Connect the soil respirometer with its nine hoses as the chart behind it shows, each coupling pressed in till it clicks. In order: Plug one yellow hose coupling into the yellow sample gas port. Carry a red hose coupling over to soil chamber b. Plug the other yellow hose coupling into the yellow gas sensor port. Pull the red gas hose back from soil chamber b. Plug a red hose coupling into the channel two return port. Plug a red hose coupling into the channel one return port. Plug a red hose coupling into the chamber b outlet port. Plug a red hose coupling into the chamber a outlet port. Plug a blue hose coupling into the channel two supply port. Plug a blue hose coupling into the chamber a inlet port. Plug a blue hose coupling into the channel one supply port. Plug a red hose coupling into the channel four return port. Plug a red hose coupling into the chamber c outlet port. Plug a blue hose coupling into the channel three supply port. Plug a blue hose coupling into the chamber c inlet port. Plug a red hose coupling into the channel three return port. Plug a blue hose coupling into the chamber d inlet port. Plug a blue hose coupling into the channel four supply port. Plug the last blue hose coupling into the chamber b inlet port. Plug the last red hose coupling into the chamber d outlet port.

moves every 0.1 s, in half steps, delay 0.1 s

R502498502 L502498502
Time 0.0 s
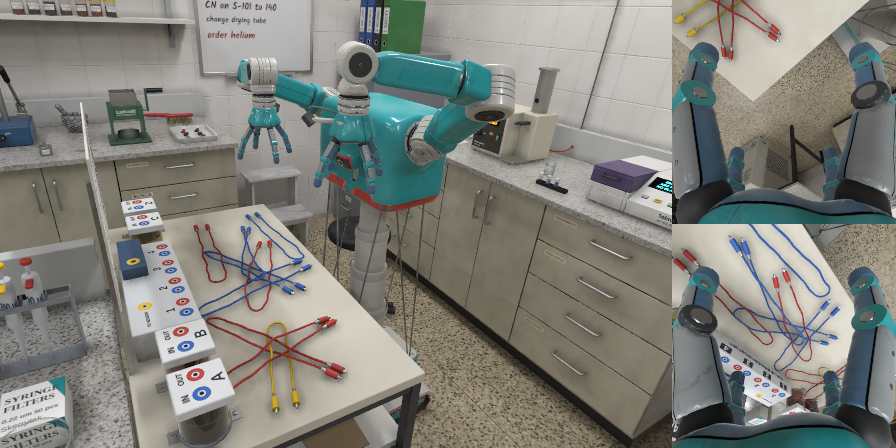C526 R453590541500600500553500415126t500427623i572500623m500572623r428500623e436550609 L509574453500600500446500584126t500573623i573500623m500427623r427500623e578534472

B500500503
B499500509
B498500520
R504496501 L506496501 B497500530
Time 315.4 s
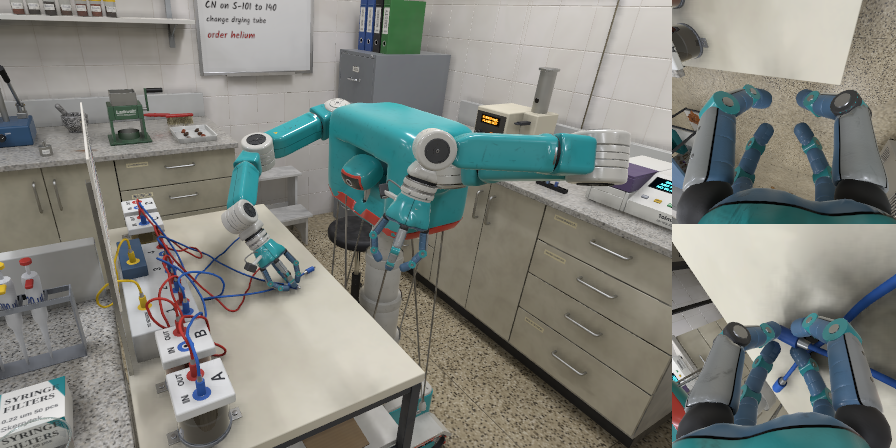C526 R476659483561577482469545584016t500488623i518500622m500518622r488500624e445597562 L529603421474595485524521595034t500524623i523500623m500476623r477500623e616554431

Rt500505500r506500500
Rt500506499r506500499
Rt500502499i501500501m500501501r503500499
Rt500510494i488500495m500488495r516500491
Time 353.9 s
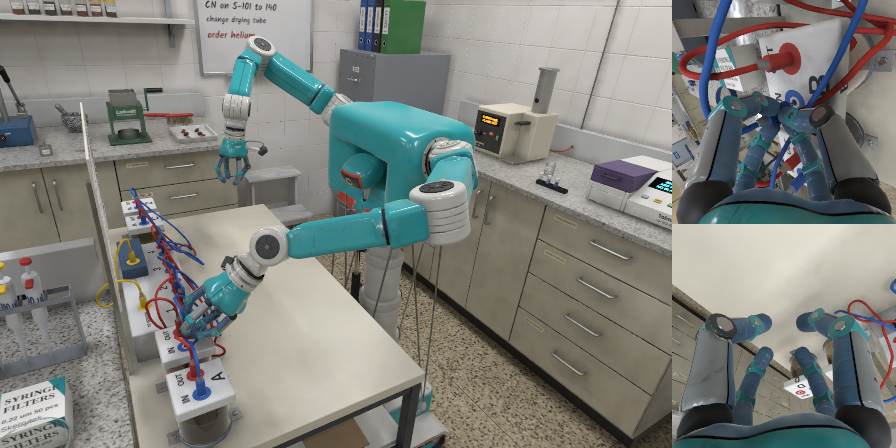C526 R425616556487599502420490440034t500476623i524500623m500524623r476500624e438535621 L440631401434572479527549583003t500502620i515500621m500486621r494500622e547575416

L499508494
L498508496502500500500
L500510498504498498500
L500518498505498495500t500477480i465500470m500535469r537500461
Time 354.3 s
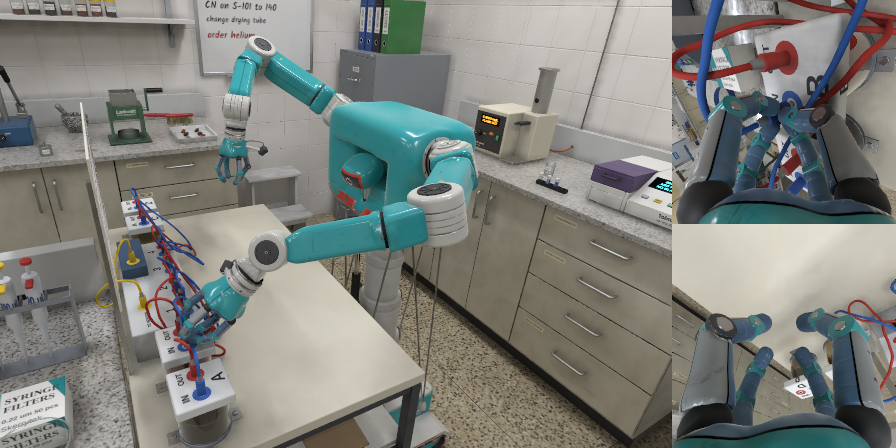C526 R425616556486599502420490441034t500476623i524500623m500524623r476500624e438535621 L440633401434573480527548584003t500502619i515500621m500485621r494500622e546577416

L500528498505500495500t500475476i463500465m500538464r539500455
L500536498505500495500t500472472i460500459m500540458r540500449
L500542498505500493500
L500542498
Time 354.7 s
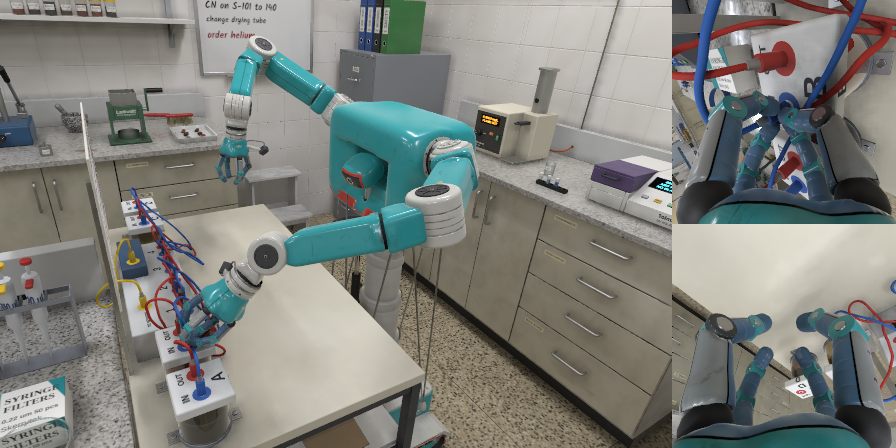C526 R426616556486599502420490441034t500476623i524500623m500524623r476500624e438535621 L440635400435574482528545585003t500502619i515500621m500486621r494500621e545578416

L500532500
L500524500498500498500
L502514502496500500500
L502508502496500500500
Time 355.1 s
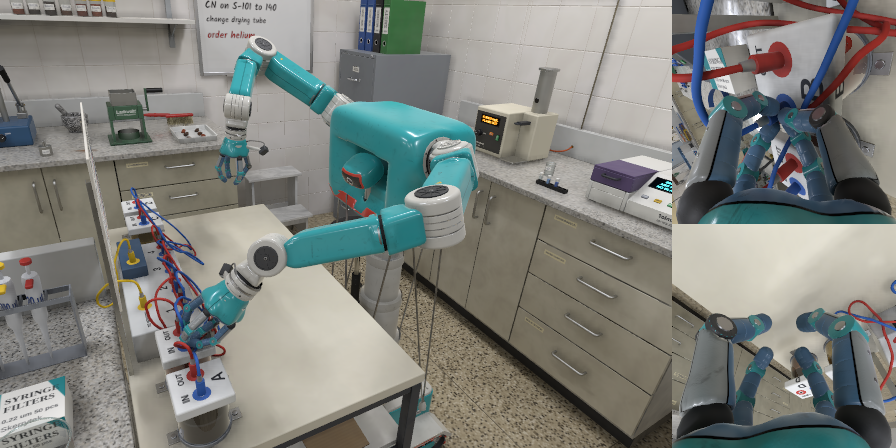C526 R425616556486599502420490440034t500476623i524500623m500524623r476500624e438535621 L440635401434573481527547584003t500502619i514500621m500486621r494500621e546578416

L502504502496500500500
hold
hold
L502498502
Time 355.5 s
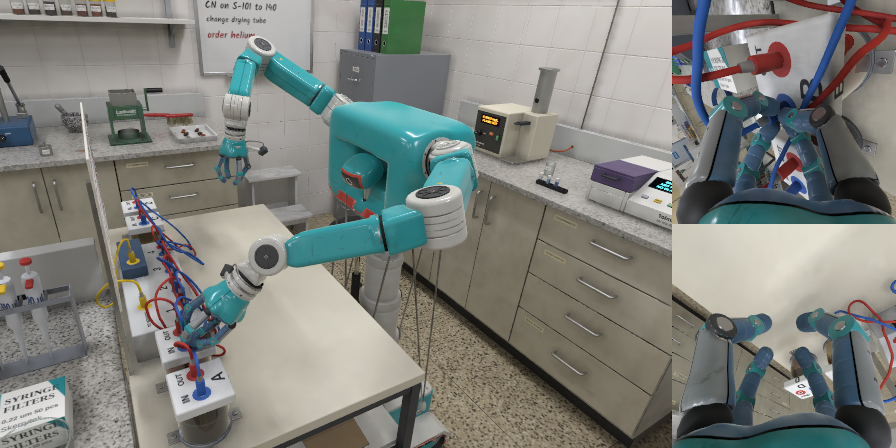C526 R425616556487599502420490440034t500476623i524500623m500524623r476500624e438535621 L440635401434572479527549583003t500502619i514500621m500486621r494500621e546578416

L502492500t500473473i461500459r540500450
L500490500t500482483i468500472m500533472r532500467
Lt500503498i488500493m500512493r507500492
Lt500520503i507500501m500493501r485500501
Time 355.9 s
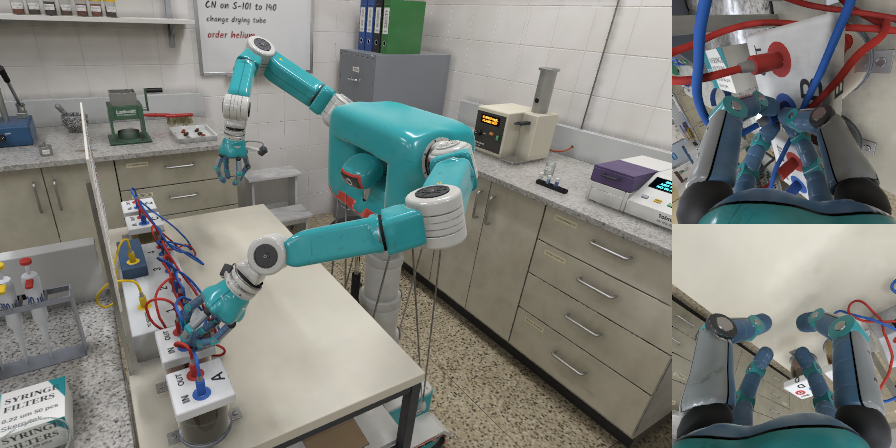C526 R425616556487599502420491440034t500476623i524500623m500524623r476500624e438535621 L440634401435573480528548583004t500503619i515500621m500486621r494500621e546577416

L502492502498500502500t500521504i510500502m500490502r481500502
Lt500518504i511500502m500489502r479500503
Lt500513503m500491502r480500503
Lt500511503i502500501m500496501r483500503
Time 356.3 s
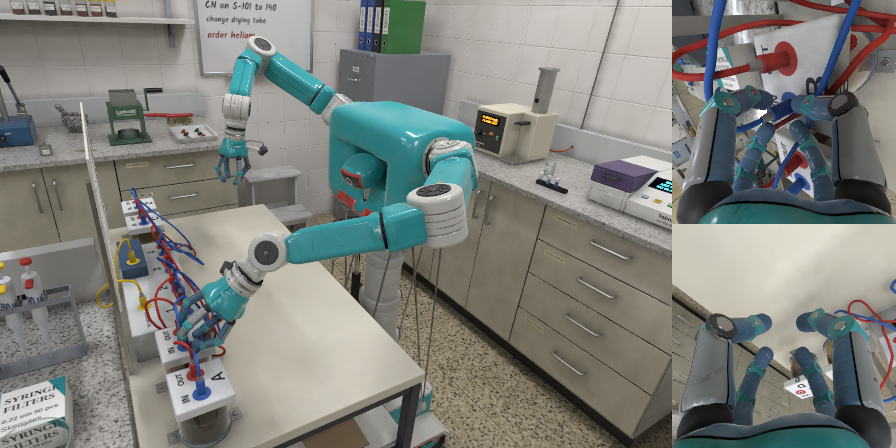C526 R425616556487599502420490441034t500476623i524500623m500524623r476500624e438535621 L440633401434572479527549583030t500520621i525500623m500476623r480500621e546577416

Lt500510503r485500503
L504504500t500501501i495500499m500505499r499500501
L506502499t500493498i487500495m500514495r511500497
L508502501t500486494i479500490m500522490r521500492
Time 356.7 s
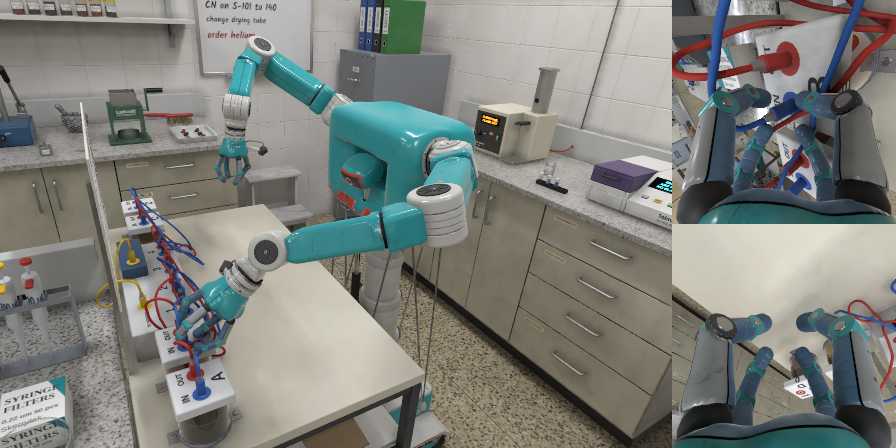C526 R425616556487599502420490441034t500476623i524500623m500524623r476500624e438535621 L440632401434572479527549583029t500522622i521500622m500479622r477500621e546577416

R502498498 L515496504t500486493m500519490r520500491
R507500489504504498500 L528470511t500494498i493500497m500507497r508500497
R515504474505508493500 L542444515t500513505i514500506m500485506r482500508
R526510446511512489500 L555424519t500514506
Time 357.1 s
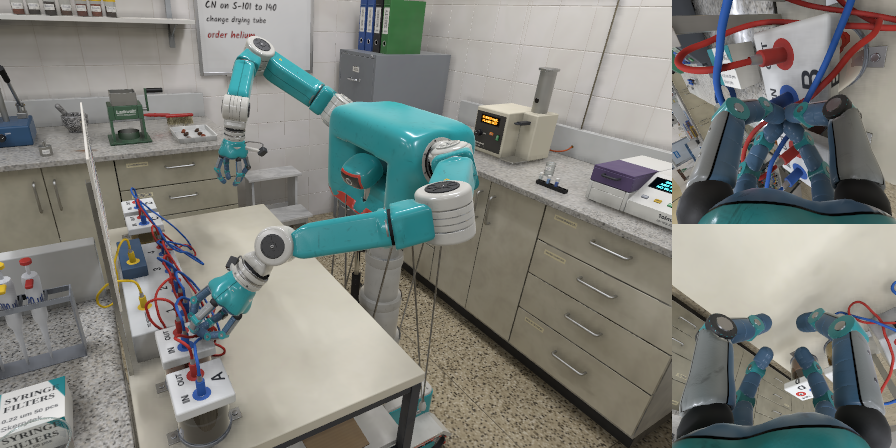C526 R426617553489599505418494443034t500476623i524500623m500524623r476500624e437535617 L445627402434572479527549583009t500513619i510500618m500490618r490500618e552573414

R533516427516518484500 L565422522m500486506r486500506e570446495
R536520417522524481500e503524379 L567428522502500498500i506500502m500494502
R534520419524526481500e509532378 L567442520501500494500
R533522425526526481500e512544384 L569448520503500490500
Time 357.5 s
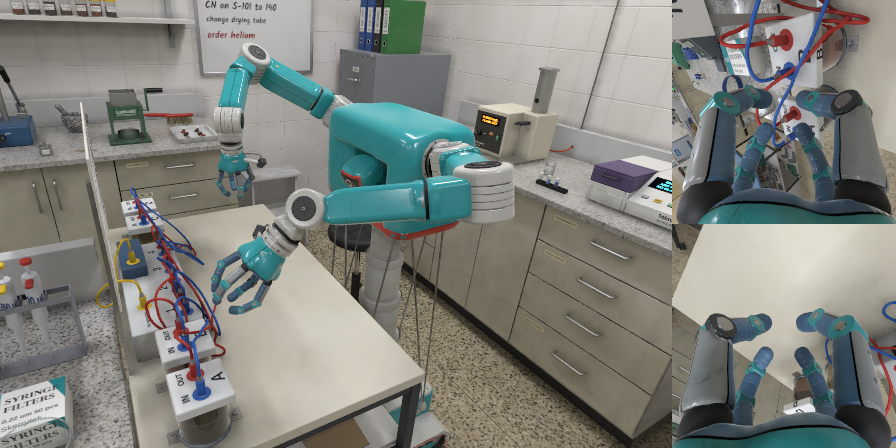C526 R433621537505598520411513457034t500476623i524500623m500524623r476500624e437540592 L459612406435573479528548583034t500524623i523500623m500477623r476500623e566562414

R530528434528526480500e515558391 L575458521504500485500
R529534438528526482500 L581464522504498481500
R527538440528526484500 L585472522504498479500
R524542447527522487500 L597480522504500479500
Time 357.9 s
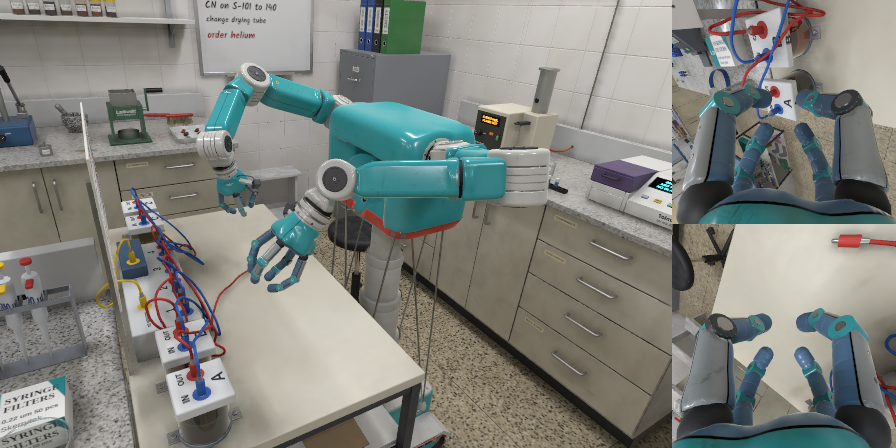C526 R439628523524590537408533480034t500476623i524500623m500524623r476500624e441555569 L477605410445581480533543584034t500524623i524500623m500476623r476500623e579557415

R520544451525518489500 L610482523506500479500
R519546455517512494500 L618486526505498477500
R519548459510508497500 L622488527505498477500
R516542470 L624492527504498479500
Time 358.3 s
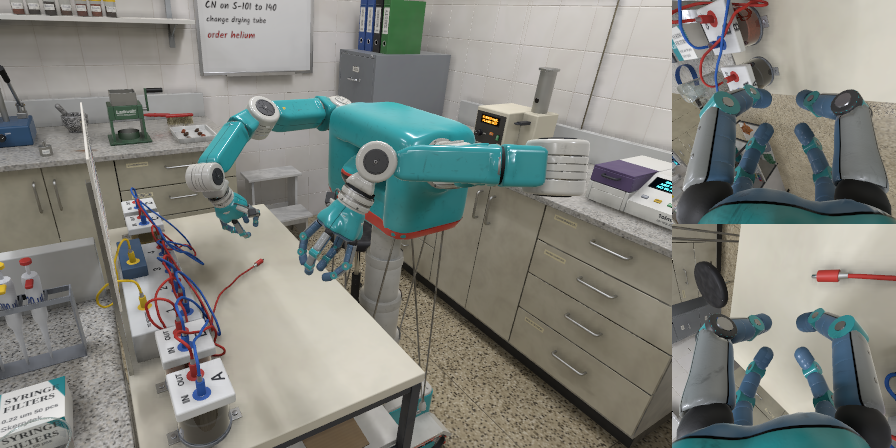C526 R443639513534582547409541495034t500476623i524500623m500524623r476500624e451575553 L502603415459589483538534586034t500524623i524500623m500476623r476500623e597554420

R512528480 L620494528504500479500
R505512489 L606496523504500479500
L585496518504498483500
L560498513504498487500
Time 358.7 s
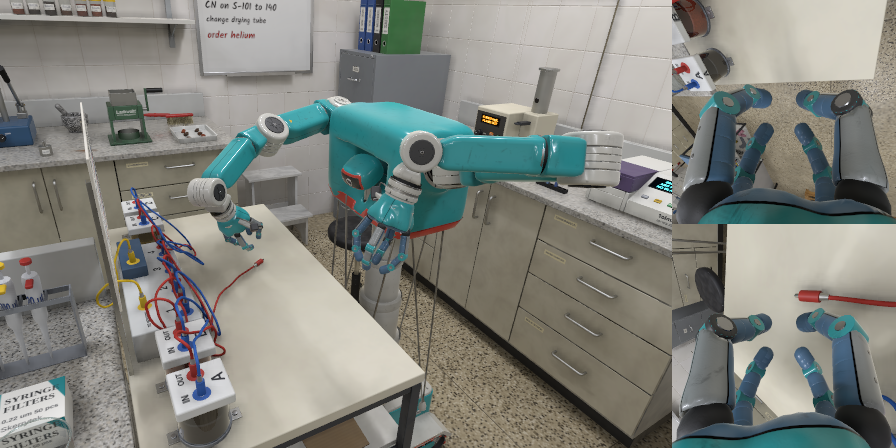C526 R445643510534582547409541495034t500476623i524500623m500524623r476500624e455581549 L524602419471594484542527587034t500524623i524500623m500476623r476500623e613553429

L537500510503500492500
L517498504
hold
hold
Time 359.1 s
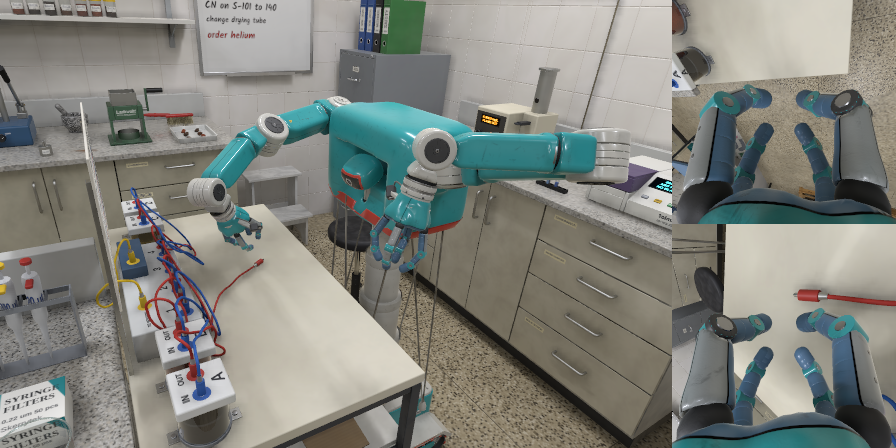C526 R445643510534582546409541495034t500476623i524500623m500524623r476500624e455581549 L529602420474596486543525587034t500524623i524500623m500476623r476500623e616553431

hold
R506506501
R510516501500502500500
R516530502500504500500
